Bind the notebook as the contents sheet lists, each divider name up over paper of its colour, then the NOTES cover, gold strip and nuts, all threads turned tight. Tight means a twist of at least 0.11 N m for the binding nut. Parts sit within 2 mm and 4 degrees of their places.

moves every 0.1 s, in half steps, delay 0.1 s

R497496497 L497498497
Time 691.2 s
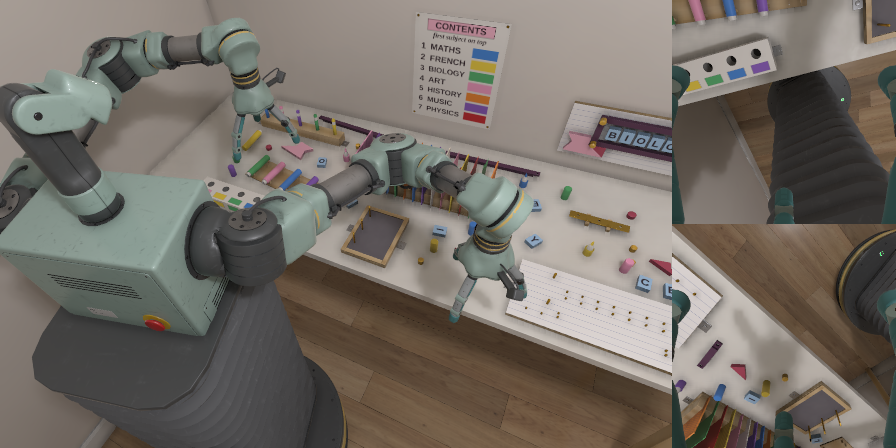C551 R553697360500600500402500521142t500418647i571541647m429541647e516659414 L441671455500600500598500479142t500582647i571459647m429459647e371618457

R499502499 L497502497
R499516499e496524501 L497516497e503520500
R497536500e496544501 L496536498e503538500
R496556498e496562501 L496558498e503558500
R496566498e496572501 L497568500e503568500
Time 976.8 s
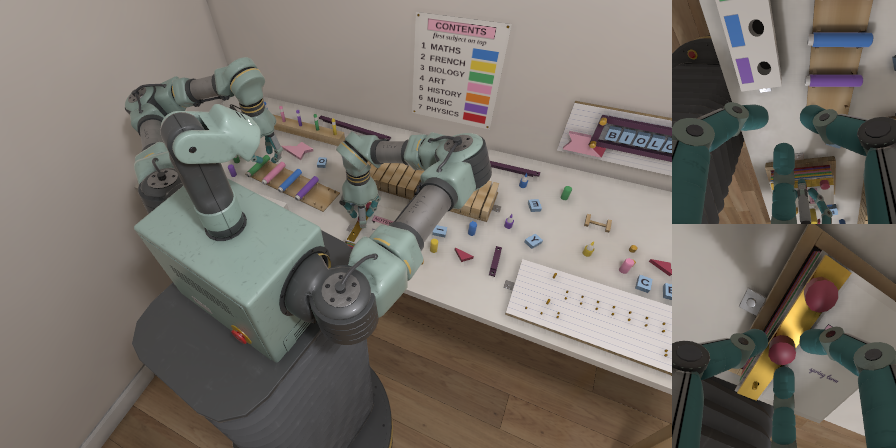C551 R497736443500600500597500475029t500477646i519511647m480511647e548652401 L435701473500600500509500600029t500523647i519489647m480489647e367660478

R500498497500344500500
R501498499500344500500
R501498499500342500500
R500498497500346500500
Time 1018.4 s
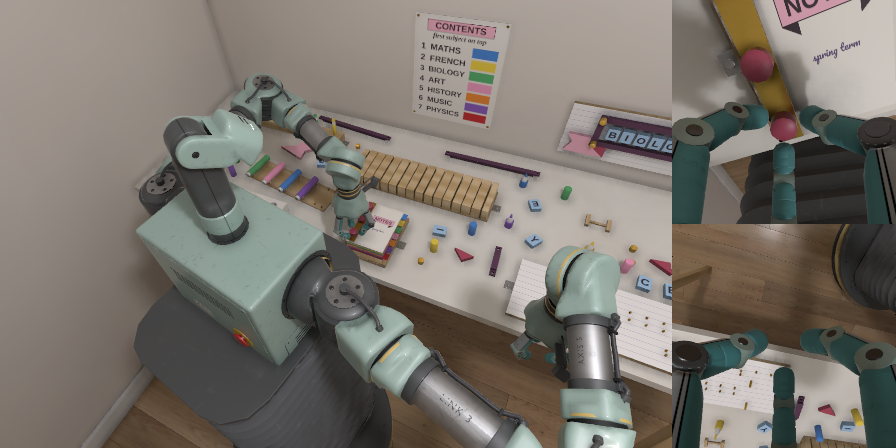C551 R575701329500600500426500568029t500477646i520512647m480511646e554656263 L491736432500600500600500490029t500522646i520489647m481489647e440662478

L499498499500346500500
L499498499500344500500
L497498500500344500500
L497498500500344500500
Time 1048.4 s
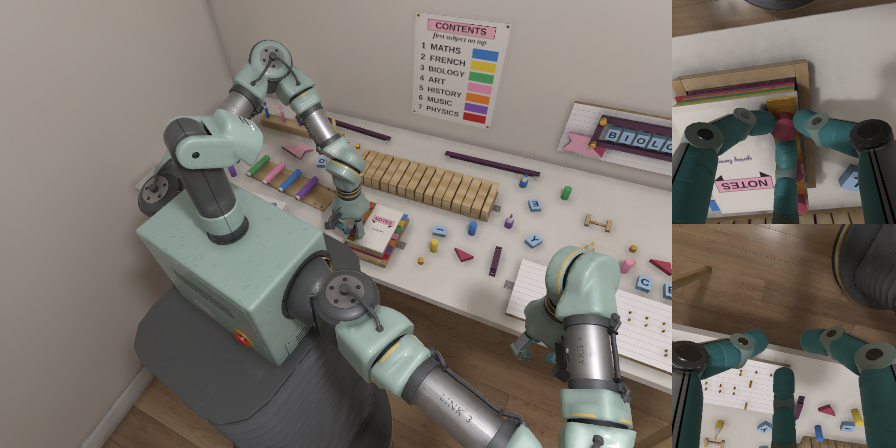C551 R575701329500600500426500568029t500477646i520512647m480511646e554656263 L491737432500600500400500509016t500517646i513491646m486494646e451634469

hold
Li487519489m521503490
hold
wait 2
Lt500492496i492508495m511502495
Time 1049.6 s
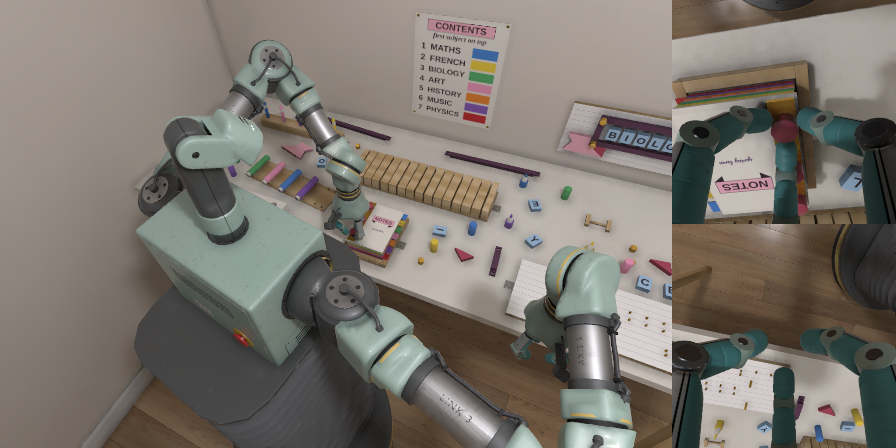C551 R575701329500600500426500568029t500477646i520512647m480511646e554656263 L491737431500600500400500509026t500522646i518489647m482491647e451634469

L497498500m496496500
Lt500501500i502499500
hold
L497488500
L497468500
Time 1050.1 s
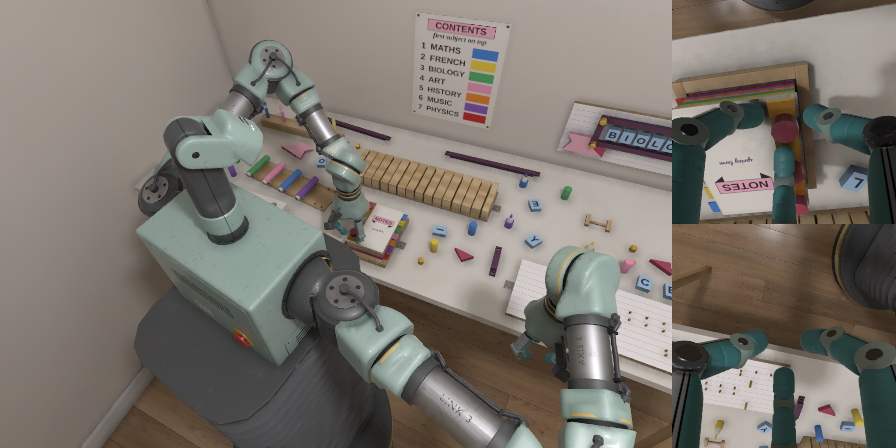C551 R575701329500600500426500568029t500477646i520512647m480511646e554656263 L491737431500600500400500509035t500525646i522487647m478487647e451634469

L494444503500494500500
L490424510500484500500
L481424518500472500500
L474440525500462500500
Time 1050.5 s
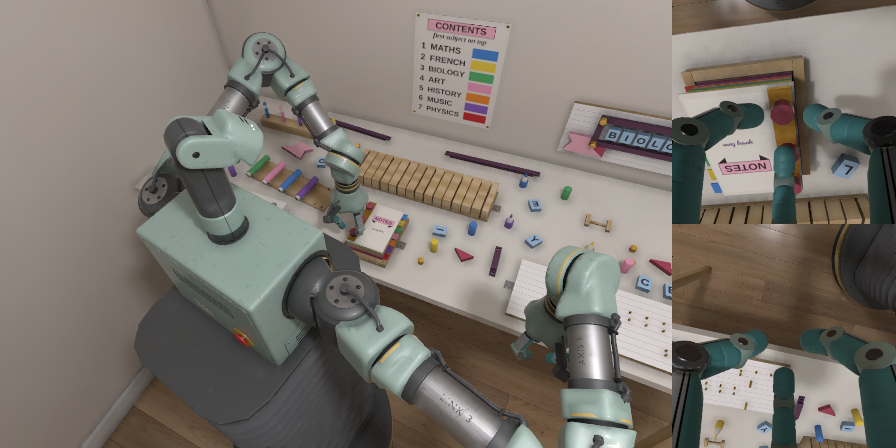C551 R575701329500600500426500568029t500477646i520512647m480511646e554656263 L490728433500600500400500503035t500525646i522487647m478487647e446627469

L468458530500454500500
L466468534500448500500
L466472537500446500500
L465474539500446500500
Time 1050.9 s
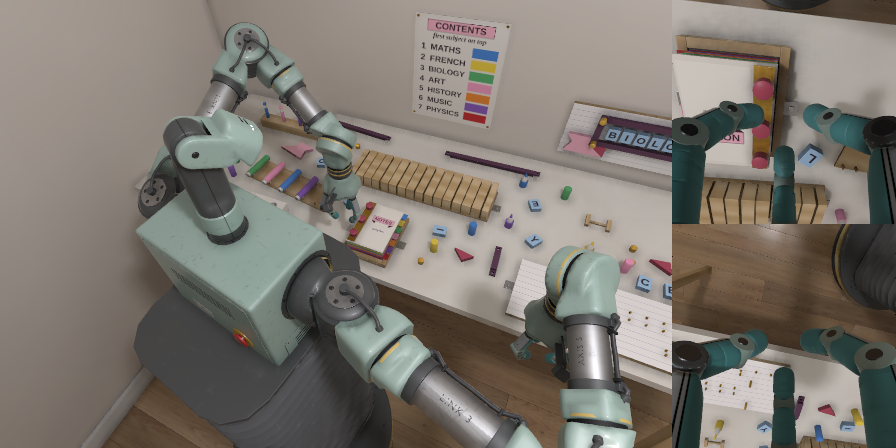C551 R575701329500600500426500568029t500477646i520512647m480511646e554656263 L485722438500600500402500478035t500525646i522487647m478487647e438624471

L464476537500446500500
L464476537500446500500
L465476536500446500500
L465474536500446500500
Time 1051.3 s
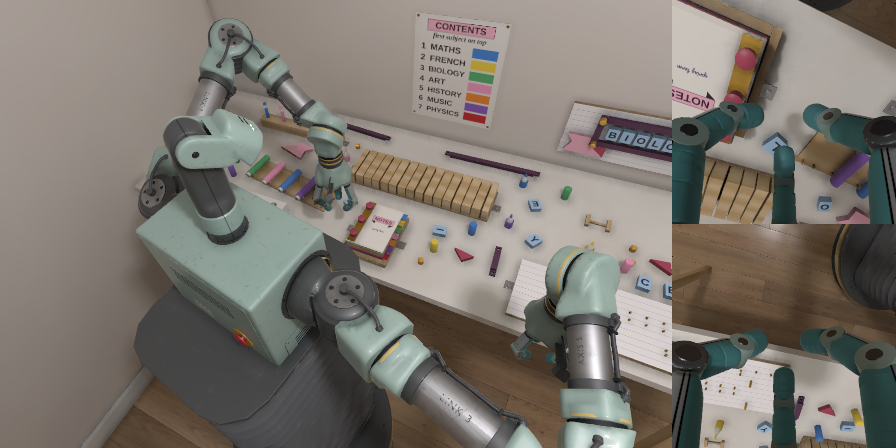C551 R575701329500600500426500568029t500477646i520512647m480511646e554656263 L481719443500600500413500451035t500525646i522487647m478487647e429622474

L465476536500446500500
L464476534500446500500
L465476536500446500500e449486504
L465474536500446500500
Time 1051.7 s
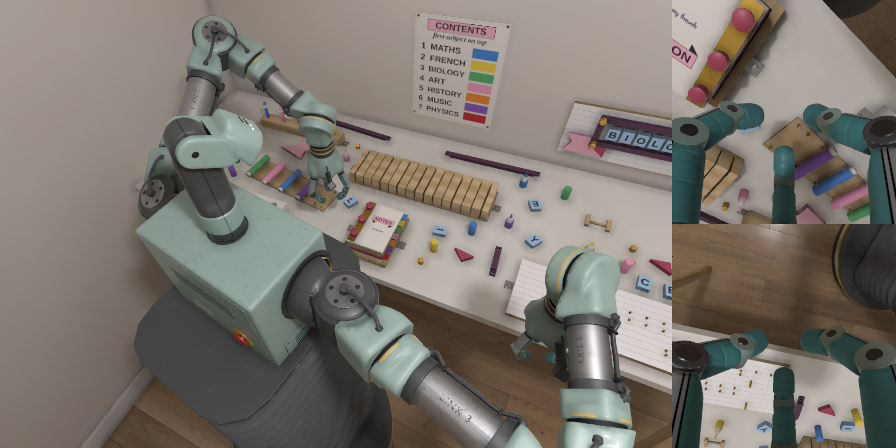C551 R575701329500600500426500568029t500477646i520512647m480511646e554656263 L476715449500600500430500428035t500525646i522487647m478487647e421621476

L464474537501446501500
L464474537501446501500
L464476537500446500500
L465476536500446500500
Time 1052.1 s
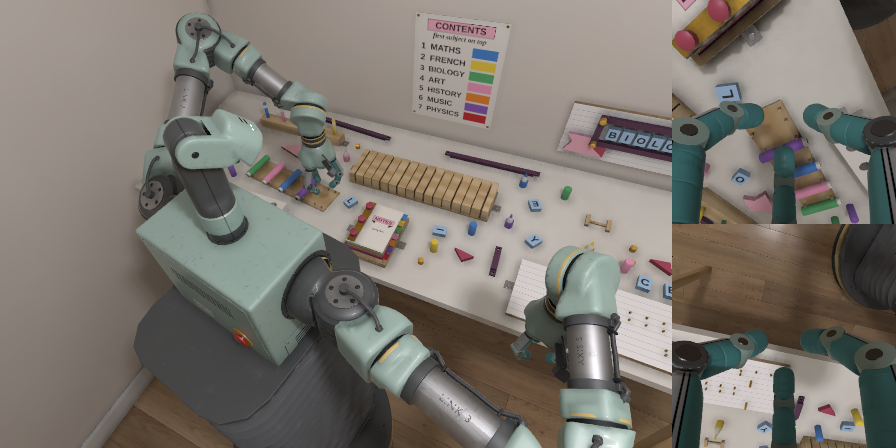C551 R575701329500600500426500568029t500477646i520512647m480511646e554656263 L471712455500600500453500412035t500525646i522487647m478487647e413619476

L465476536500446500500
L468478533500450500500
L471480527500456500500e457508504
L477484522500466500500e464514506
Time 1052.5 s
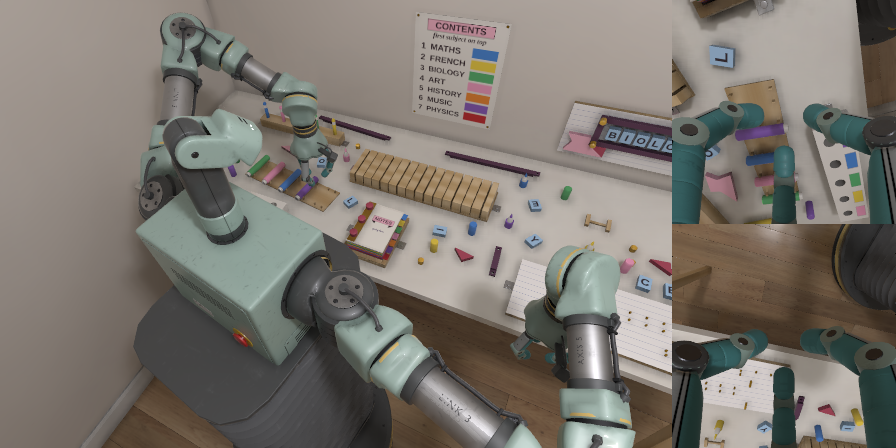C551 R575701329500600500426500568029t500477646i520512647m480511646e554656263 L466709460500600500479500402035t500525646i522487647m478487647e405619476

L484488515501476499500e474516508
Le486512505
hold
hold
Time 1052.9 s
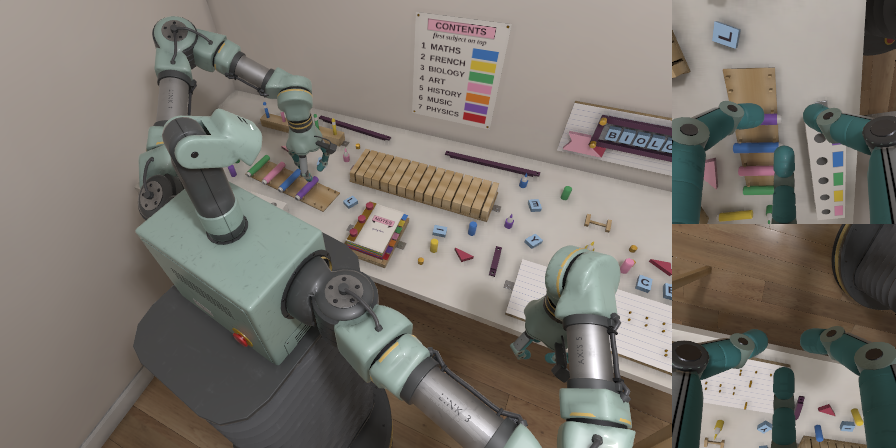C551 R575701329500600500426500568029t500477646i520512647m480511646e554656263 L464707462500600500489500401035t500525646i522487647m478487647e401620477

hold
hold
hold
hold
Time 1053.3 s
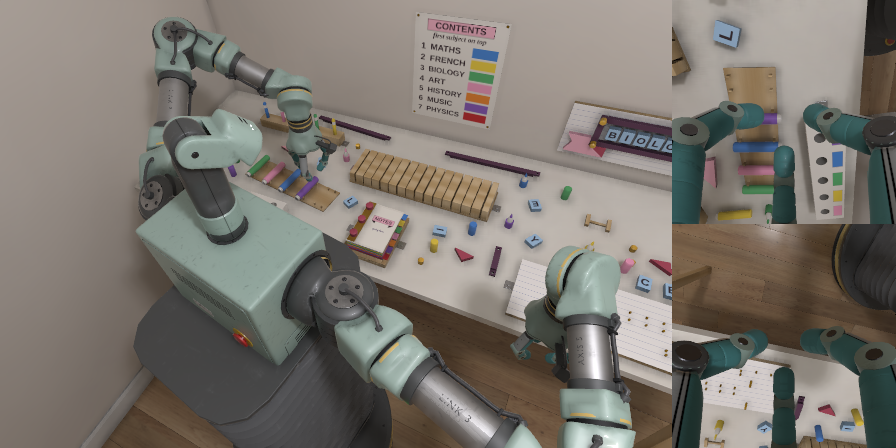C551 R575701329500600500426500568029t500477646i520512647m480511646e554656263 L464707462500600500489500401035t500525646i522487647m478487647e401621477

hold
hold
hold
hold
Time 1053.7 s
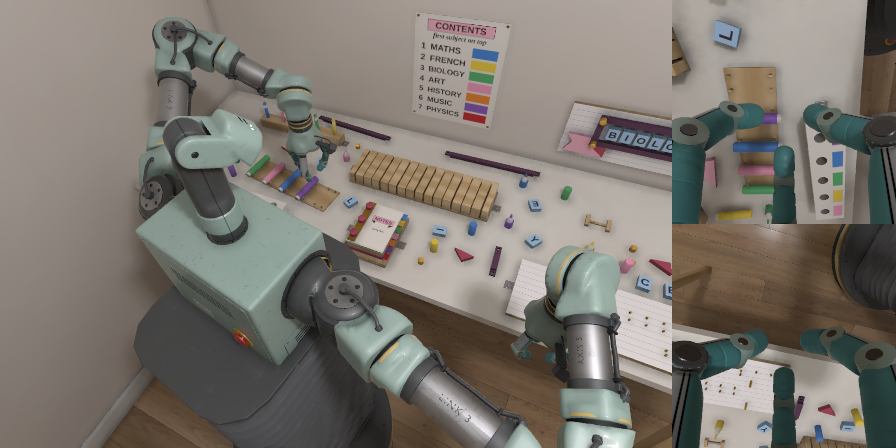C551 R575701329500600500426500568029t500477646i520512647m480511646e554656263 L464707462500600500489500401035t500525646i522487647m478487647e401621477

done
